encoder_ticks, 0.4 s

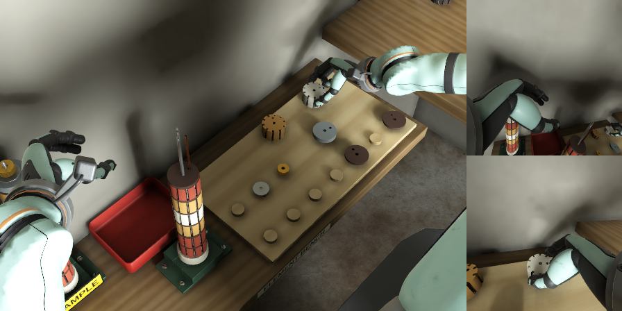R joints 17 51 -31 82 31 -25 95, 537 -354 34, 37 53 -76, 82 -57 0, 26, tips 13 12 105, 13 65 105, 5 37 61. L joints 27 45 4 126 91 -86 91, 469 180 381, 8 -81 -58, -100 -9 -1, 40, tips 13 -13 104, 18 -65 105, 4 -66 105. Torso joints 267. Base. Camera 32 378 949, 44 -43 -79, -71 -70 -2
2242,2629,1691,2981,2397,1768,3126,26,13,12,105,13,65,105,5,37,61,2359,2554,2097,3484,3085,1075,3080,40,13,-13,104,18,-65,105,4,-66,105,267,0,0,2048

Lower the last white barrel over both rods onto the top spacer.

2229,2664,1720,3074,2429,1688,3160,10,14,30,102,15,47,102,5,37,56,2358,2555,2097,3485,3085,1075,3080,40,12,-13,104,18,-65,105,4,-66,105,267,0,0,2048
